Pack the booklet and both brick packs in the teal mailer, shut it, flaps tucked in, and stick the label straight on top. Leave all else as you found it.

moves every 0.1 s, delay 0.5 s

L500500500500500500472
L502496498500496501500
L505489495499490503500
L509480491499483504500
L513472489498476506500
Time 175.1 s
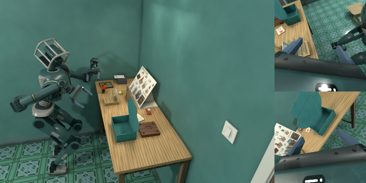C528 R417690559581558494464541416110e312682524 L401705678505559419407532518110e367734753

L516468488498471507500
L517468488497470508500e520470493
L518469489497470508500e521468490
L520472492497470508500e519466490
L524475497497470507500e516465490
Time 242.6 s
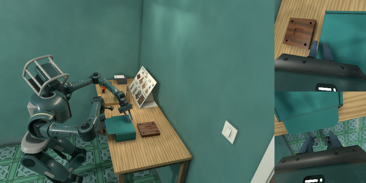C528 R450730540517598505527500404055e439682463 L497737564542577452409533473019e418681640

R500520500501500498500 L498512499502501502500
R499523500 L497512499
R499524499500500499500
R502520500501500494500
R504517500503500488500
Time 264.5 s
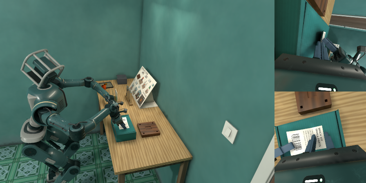C528 R486737547549586515528501404028e421692475 L477735565550541423511409459000e396701660

L498501510
L498501513
R500507500 L498499513
R500502502 L497495514
R499497505e502494503 L496489515
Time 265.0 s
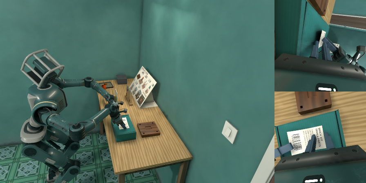C528 R486737547549586515528501404028e421692475 L476734566549541423512409459012e396702661

R496494514 L493478518
R494491521 L488468521
R493492525 L486463523
R494493525 L487466522
R494500523 L491478514
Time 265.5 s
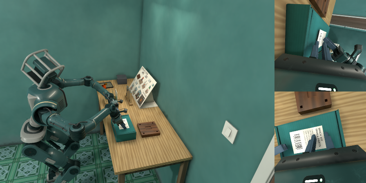C528 R486737548548587514528501404028e421691476 L475732574549541423512409459012e393701667

R495508519
R497512511
R499510505
R499508501
R500508500
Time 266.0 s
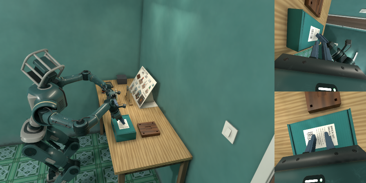C528 R483734559548587514528500404028e426689483 L468717584549541423512409459012e386691678

hold
hold
hold
hold
L502501500
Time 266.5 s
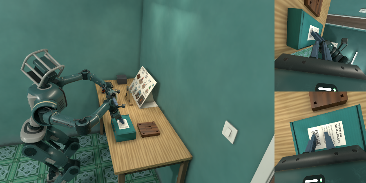C528 R482737562549586514528500404028e427691485 L468716584549541423512409459012e386691678

hold
L502501500
hold
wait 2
R500497500500500501522 L496496502499500500538
R500484500 L491489505
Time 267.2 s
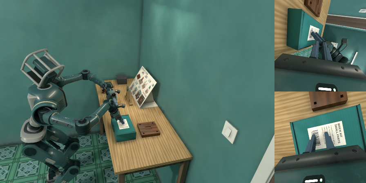C528 R482737562549586514528500404028e427691485 L468717584549541423512409459012e386691677

R500470500501500499500e498485499 L483479511
R498464497 L476472514
R492464486500501500500 L474470515
R485465475 L475472513
R482467470 L480478510
R484470471 L486486507
R489477478 L494494504
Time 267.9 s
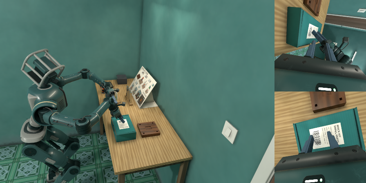C528 R482729562549586515528501404050e426686485 L463711587549540423512409460039e381686683

R493485486
R497493493
R499498498
L500500499
hold
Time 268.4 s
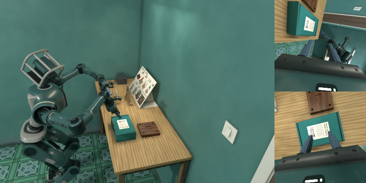C528 R475712549549586514527501404050e419682474 L453700592549541423513409460050e373680689

hold
hold
hold
hold
hold
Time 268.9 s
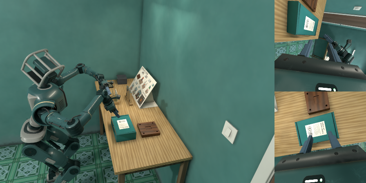C528 R473709547549586514527501404050e418682473 L453699592549541423513409460050e373680688

hold
hold
hold
hold
hold
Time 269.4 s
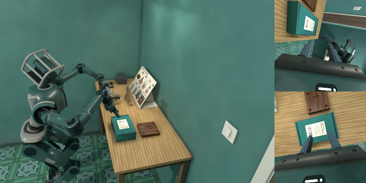C528 R474709547549586514527500404050e418682473 L453699592549541423512409460050e373680688

done
